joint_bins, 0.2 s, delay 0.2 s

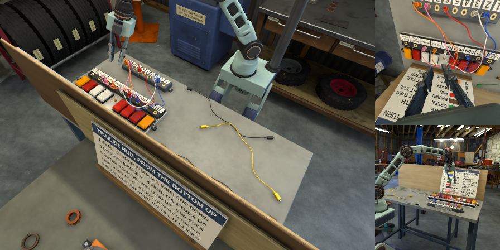R joints 44 30 2 64 6 66 -68, 534 -427 217, 33 -15 -93, -35 90 -27, 28. Torso joints 249. Base. Camera 1034 275 836, -50 -31 -81, -56 83 3

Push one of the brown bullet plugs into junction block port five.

101 125 126 132 102 133 138 51 128 128 128 128
